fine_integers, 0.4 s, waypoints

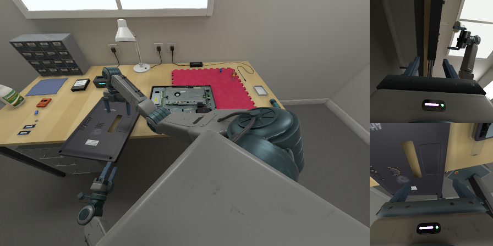R 735 -197 890, -17 34 -93, -83 -56 -5, 110. L 551 10 762, 58 -81 0, 0 0 100, 61. Camera 104 -58 1438, 41 -47 -78, -76 -66 0
73510,-19711,89006,-25452,13418,4595,11000,55051,973,76213,15158,4862,4860,6058

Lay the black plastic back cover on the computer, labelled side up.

73505,-19714,82585,-25453,13423,4588,11000,55091,923,76266,15165,4862,4864,6058
